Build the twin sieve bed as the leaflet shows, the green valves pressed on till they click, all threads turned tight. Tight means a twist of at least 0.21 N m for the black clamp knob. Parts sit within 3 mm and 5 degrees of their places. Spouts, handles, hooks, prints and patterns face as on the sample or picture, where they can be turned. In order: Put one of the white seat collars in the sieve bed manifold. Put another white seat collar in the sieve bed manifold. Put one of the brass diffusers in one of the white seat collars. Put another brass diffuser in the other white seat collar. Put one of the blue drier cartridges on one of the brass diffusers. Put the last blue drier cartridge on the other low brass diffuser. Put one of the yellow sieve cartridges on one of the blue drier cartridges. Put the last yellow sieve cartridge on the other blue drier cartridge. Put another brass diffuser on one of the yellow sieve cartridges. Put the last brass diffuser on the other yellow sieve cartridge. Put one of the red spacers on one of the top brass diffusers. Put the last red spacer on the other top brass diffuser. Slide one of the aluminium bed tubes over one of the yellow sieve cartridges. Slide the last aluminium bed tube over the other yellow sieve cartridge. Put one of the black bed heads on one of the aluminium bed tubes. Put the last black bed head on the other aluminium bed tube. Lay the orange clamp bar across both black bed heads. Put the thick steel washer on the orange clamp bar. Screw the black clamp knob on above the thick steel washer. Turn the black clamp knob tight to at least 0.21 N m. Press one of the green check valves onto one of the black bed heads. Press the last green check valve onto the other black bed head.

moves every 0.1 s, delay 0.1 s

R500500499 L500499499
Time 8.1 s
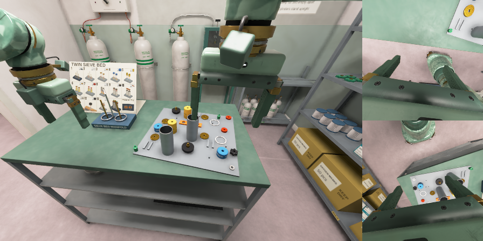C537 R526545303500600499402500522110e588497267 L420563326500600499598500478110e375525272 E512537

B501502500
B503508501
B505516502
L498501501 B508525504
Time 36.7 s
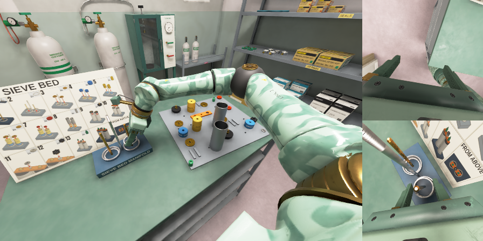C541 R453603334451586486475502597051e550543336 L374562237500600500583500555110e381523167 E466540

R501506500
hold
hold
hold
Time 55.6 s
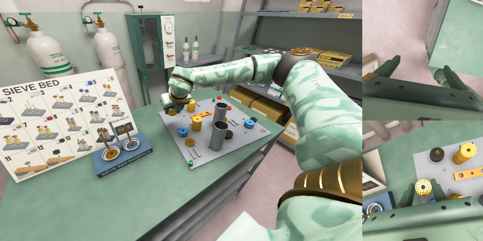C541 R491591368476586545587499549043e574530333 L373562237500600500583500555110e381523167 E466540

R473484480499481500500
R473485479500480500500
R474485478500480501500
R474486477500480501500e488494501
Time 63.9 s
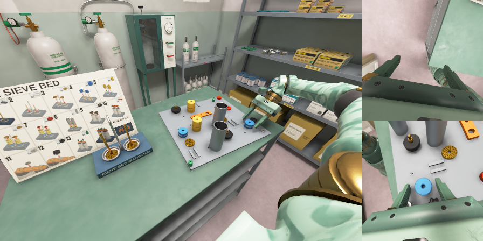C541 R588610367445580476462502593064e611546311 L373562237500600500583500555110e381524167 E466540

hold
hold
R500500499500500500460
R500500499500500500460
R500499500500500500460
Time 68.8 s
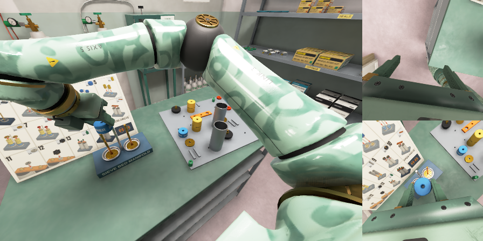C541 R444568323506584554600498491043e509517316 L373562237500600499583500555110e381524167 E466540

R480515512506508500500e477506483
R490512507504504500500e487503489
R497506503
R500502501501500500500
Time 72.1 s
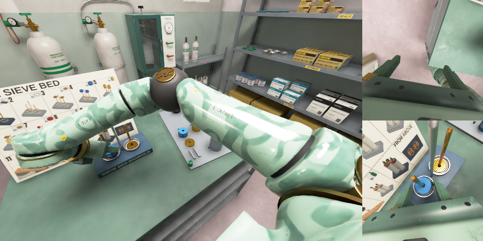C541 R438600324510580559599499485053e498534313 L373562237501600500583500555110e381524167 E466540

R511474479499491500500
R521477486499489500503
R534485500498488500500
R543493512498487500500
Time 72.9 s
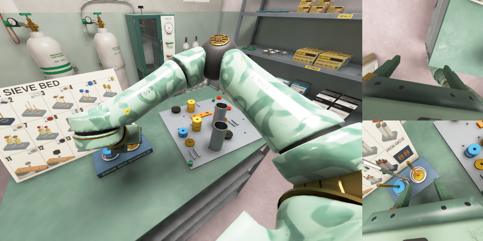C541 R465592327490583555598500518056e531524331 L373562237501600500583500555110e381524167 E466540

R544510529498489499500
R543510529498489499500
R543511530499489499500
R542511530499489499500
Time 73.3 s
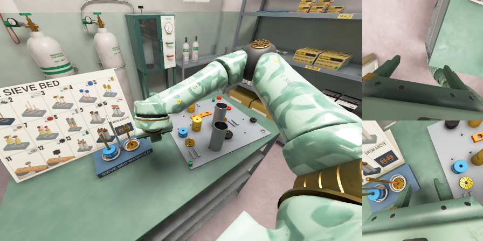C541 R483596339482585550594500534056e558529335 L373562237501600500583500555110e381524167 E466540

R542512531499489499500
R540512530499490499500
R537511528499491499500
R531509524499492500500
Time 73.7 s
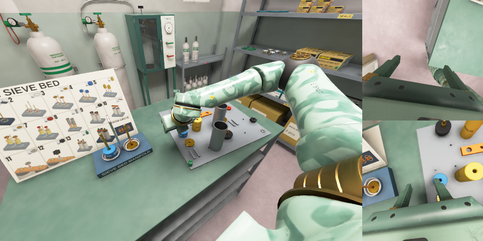C541 R500601351476586545588500548056e583535330 L373562237501600500583500555110e381524167 E466540

R522507517499494500500e526505489
R514504510500496500500
R506501505
R502500502500500500500
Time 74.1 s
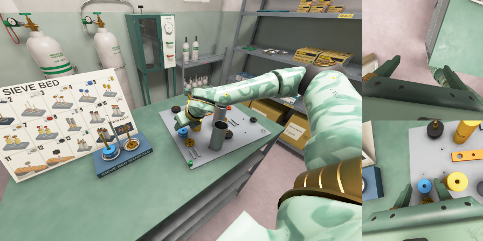C541 R507603356472586543584500554056e591536327 L373562237500600500583500555110e381523167 E466540

hold
hold
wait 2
R500504499
R500509500
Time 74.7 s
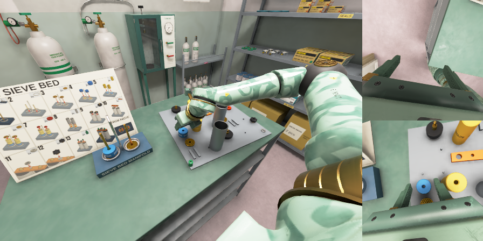C541 R506603356472586543584500554056e591537327 L373562237500600500583500555110e381523167 E466540

R500514500
R501516500
R501514499
R500509499
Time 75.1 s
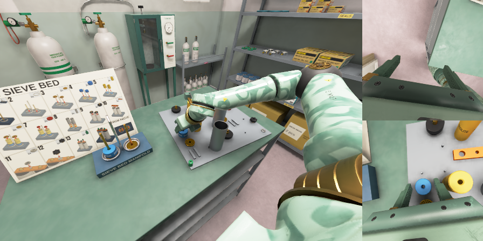C541 R507609356473586543584500554056e590539327 L373562237500600500583500555110e381523167 E466540

R500504500
R500501500
hold
R501499500500500500460
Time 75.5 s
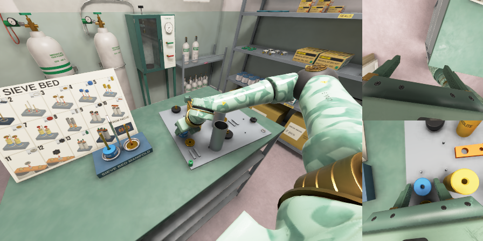C541 R506611356473586543584500554056e589540328 L373562237500600500583500555110e381523167 E466540

R501499500500500500460
R500500500500500500460
R500500499500500500490
R500500499500500500490
R500500500500500500490
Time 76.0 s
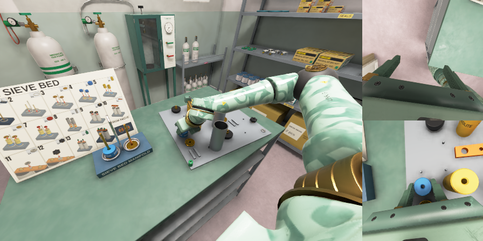C541 R507611356473586542584500554043e590540328 L373562237500600500583500555110e381523167 E466540

hold
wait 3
R500492500500499500500
R499482499500497500500
R494469497500493500500
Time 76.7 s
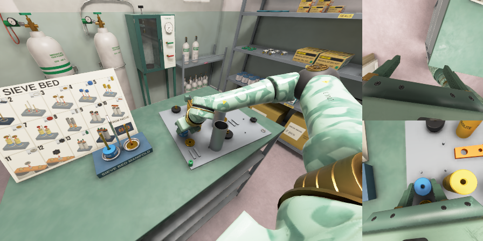C541 R506608356472586542583501555043e591539327 L373562237500600499583500555110e381523167 E466540

R486459493500489500500e500481498
R473457488500485500500
R462460483500482500500
R457465481500481500500
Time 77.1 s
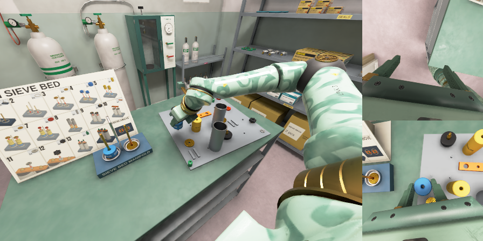C541 R496592352464586536571500571043e586532329 L373563238500600500583500555110e381524168 E466540

R455466481500480500500
R455468480500480500500
R454471479500480500500e465483506 Le500501500
R452476479500480501500e462486505
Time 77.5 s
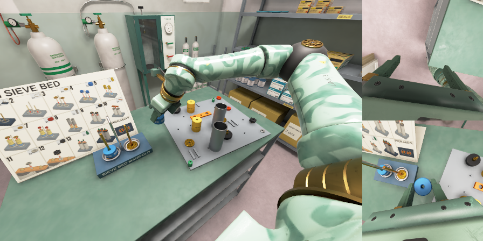C541 R477579345456587524548500588043e572525332 L373563237500600500583500555110e381524168 E466540

R452481480500480501500e462490504
R455488482500482501500e463495503
R460494484500484501500e465499502
R471500489500489500500e474502502
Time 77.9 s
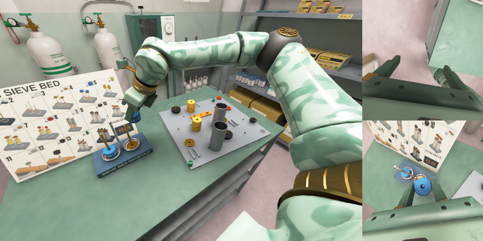C541 R458573337451586511523500597043e557521333 L373562237500600499583500555110e381524167 E466540

R482501494500493501500e483502501
R492501497
hold
hold
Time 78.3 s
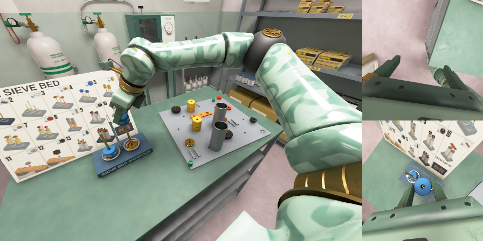C541 R453574336449586508517501599043e552522333 L373562237500600500583500555110e381524167 E466540

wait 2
R501503499
R501507499
R501510500
R501510500
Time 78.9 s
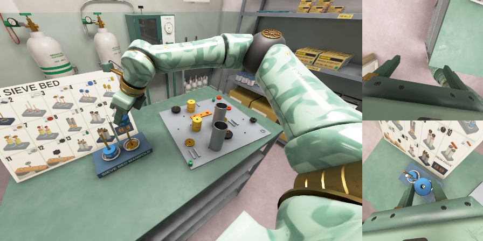C541 R453576336450586508517501599043e552523334 L373562237500600500583500555110e381524167 E466540

R501514500
R500519499
R500526500
R501532499
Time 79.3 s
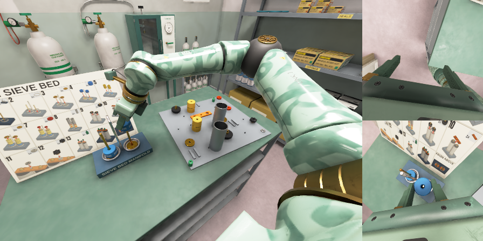C541 R453583336449586508517501599043e552527335 L373562237500600500583500555110e381524167 E466540

R501535499
R501534500
R501530500
R500526499
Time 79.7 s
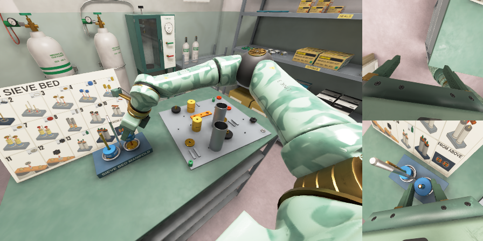C541 R453597335450586508517501599043e551535336 L373562237500600500583500555110e381524167 E466540

R500518499
R501510499
R501504500
hold
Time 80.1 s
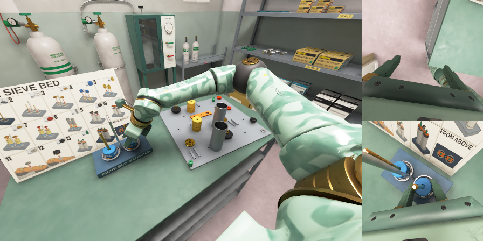C541 R453604335449586508517501599043e550538336 L373562237500600500583500555110e381524167 E466540

hold
hold
R500500499500500499511
hold
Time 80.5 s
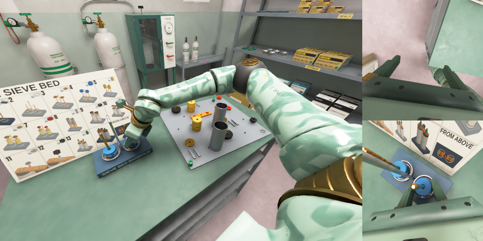C541 R453604335450586508517501599054e550538336 L373562237500600500583500555110e381524167 E466540

hold
hold
R501496500
R501489500
R506484502500502500510
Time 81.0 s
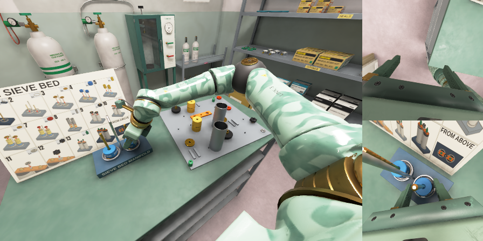C541 R453603335450586508517501599054e550537336 L373562237500600500583500555110e381524167 E466540

R514482503500504500500e513486499
R528486506499508499500
R542490511499513498500
R551495514499517497500
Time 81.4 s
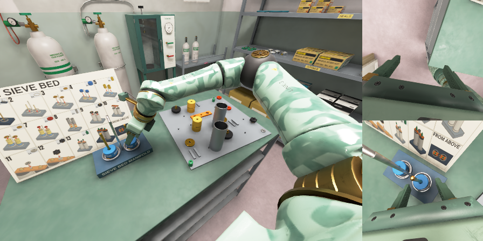C541 R461597337452587512525501597064e560532335 L373562237501600500583500555110e381523167 E466540

R554496517499518496500
R555497519499518496500
R554498521499518497500
R554498523498519497500e540500487
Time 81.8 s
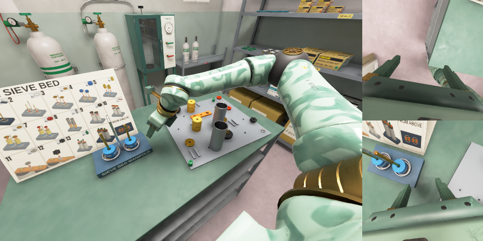C541 R483595344460589522549501587064e579532331 L373562237501600500583500555110e381523167 E466540

R553499525498519497500e538499485
R552499527498518497500e534503485
R551500529498518497500
R548502528498518497500
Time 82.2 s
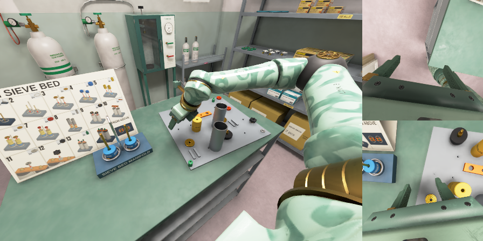C541 R505595354469591529570501572064e593533325 L373563237501600500583500555110e381524168 E466540

R543501527498516497500
R534501521498512498500
R522500514499508498500
R512500508500505499500
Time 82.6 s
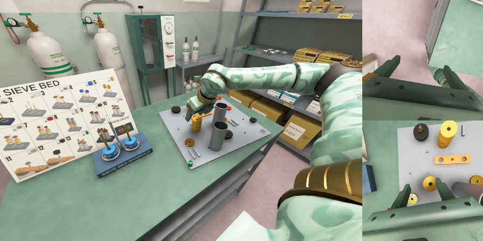C541 R521595364478592531583501556064e600536321 L373562237500600500583500555110e381524167 E466540

hold
hold
hold
R500506500
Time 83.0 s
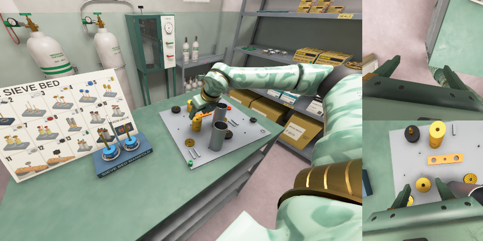C541 R523595365479593532584500553064e601536320 L373562237500600500583500555110e381524167 E466540

R500513500
R501521500
R500524500
R500521499
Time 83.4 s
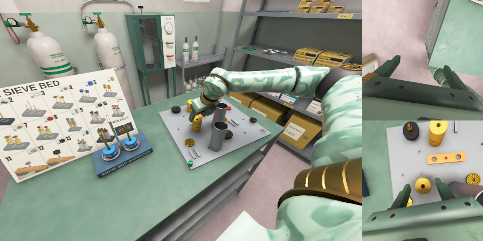C541 R523602365480593532585500553064e600538321 L373562237500600500583500555110e381524167 E466540

R500513499
R500506499
hold
hold
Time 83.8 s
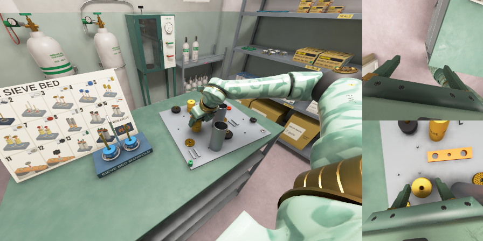C541 R523607365479593532584500554064e599539322 L373562237500600500583500555110e381524167 E466540

R501499500500500500460
R501499500500500500460
R500499499500500500460
R500499499500500500490
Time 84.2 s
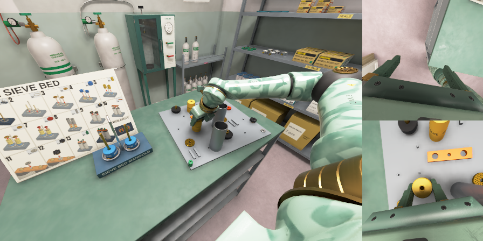C541 R523607365480593532584500554043e599539321 L373562237500600500583500555110e381524167 E466540

R500499499500500500490
R500499500500500500490
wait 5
R500493500
R499485499500501500500e499493500
R493478494500503500500e496489502
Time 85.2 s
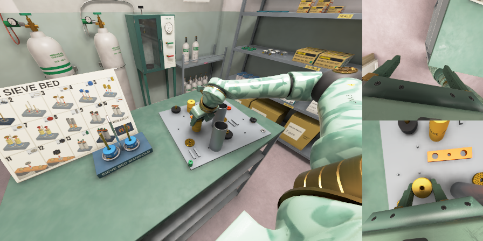C541 R523605365480593532585500553043e599538321 L373562237500600500583500555110e381523167 E466540

R486475488500505500500
R474476480500508500500
R465479473500510500500
R460482469500511500500
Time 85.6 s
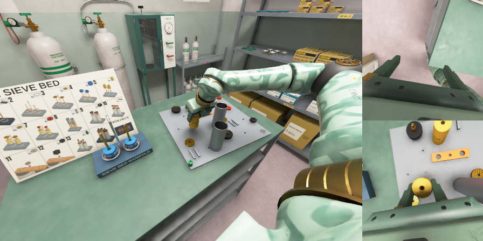C541 R515595359483593534589500546043e592532325 L373562237500600499583500555110e381523167 E466540

R459482469500512500500
R459482469500512500500e449476513
R459482468500512500500e447477510
R459482468500512500500e445480506
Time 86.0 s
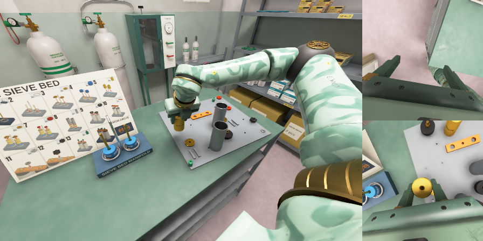C541 R498588347489592537596499529043e572523332 L373562237500600499583500555110e381523167 E466540

R459482468500511500500
R459482468500511500500
R459481469500512500500
R458482470500512501500
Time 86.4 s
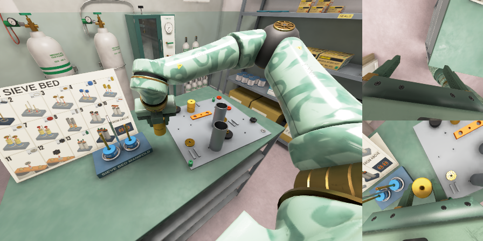C541 R480581334496592538599499513043e548516331 L373562237500600499583500555110e381523167 E466540

R457482471500512501500
R456482473500512500500
R455482478500512500500
R454483486500512501500
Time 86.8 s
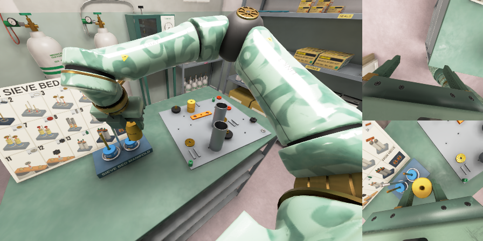C541 R462573323504592538600498494043e524511323 L373562237500600499583500555110e381523167 E466540

R455485496500512501500
R459490507500511501500
R466494514501509501500
R477499514501506501500
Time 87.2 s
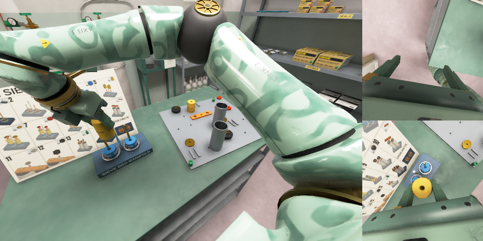C541 R444568323510592537597498477043e508512313 L373562237500600500583500555110e381523167 E466540

R487502510
R495503506500501500500
R499501502
hold
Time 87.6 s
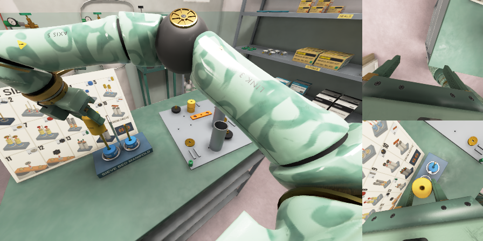C541 R438569327512592537596499473043e504514311 L373562237500600500583500555110e381523167 E466540

hold
R500503500
R500507499
R500510499
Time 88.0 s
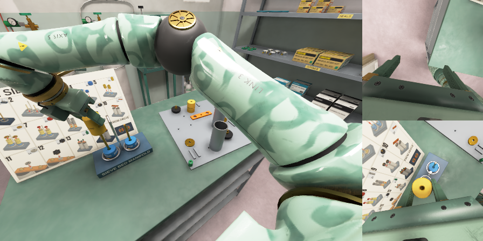C541 R438570326512592537596499473043e503515311 L373562237500600500583500555110e381523167 E466540

R501510500
R501514500
R501520500
R500527500
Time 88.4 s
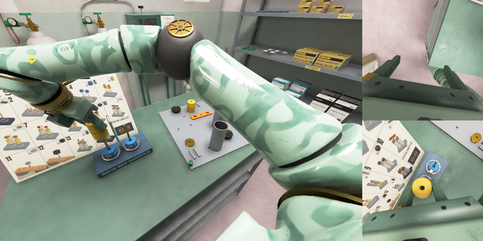C541 R438577326512592537596499473043e503518313 L373562237500600500583500555110e381524167 E466540

R500531499
R501531499
R501526499
R500518500
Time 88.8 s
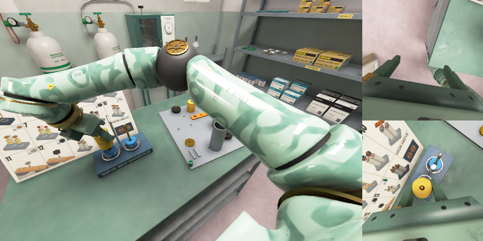C541 R438589326512592537596499473043e502525314 L373562237501600500583500555110e381523167 E466540

R500510499
R500504499
hold
hold
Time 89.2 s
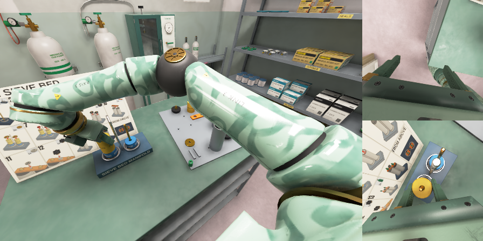C541 R438592326512592537596499473043e502527315 L373562237500600500583500555110e381523167 E466540

R501500500
R501500500500500500511
hold
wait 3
R500493500
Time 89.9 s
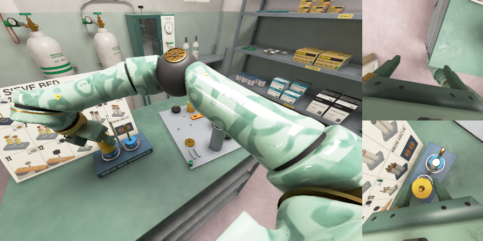C541 R438592326512592537596499473054e502527315 L373562237501600500583500555110e381523167 E466540

R500484500500499500500
R500469500500497500500
R502457499501496500500
R508451497501495500500
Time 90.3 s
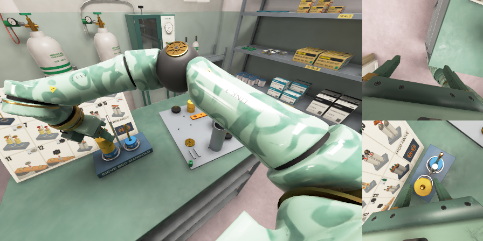C541 R438583326511592537597499476054e504520314 L373562237501600500583500555110e381523167 E466540

R516452494501494500510
R527462493501493500500
R537473494501492500500
R545485504502490499500
